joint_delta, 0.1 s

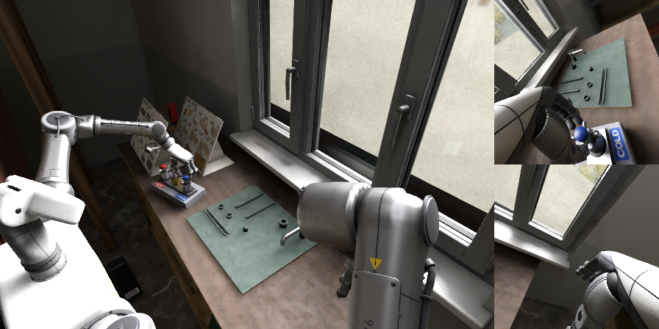R joints 85 109 -45 102 -89 98 -137, 454 -480 1224, 0 1 -100, 88 -48 0, 104, tips 9 -10 133, 25 112 135, 7 113 135, -11 113 131. L joints 93 88 -101 100 133 -47 -50, 604 407 913, -1 1 -100, -47 88 2, 33, tips 15 -26 134, 25 -75 135, 7 -76 136, -11 -43 71. Torso joints 620. Base. Camera 101 -566 1690, 55 61 -57, 71 -70 -5

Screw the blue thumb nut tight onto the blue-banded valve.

R499500500500499499500500 L570533392601330643797499t500500500m500501500r500500500 B500500500
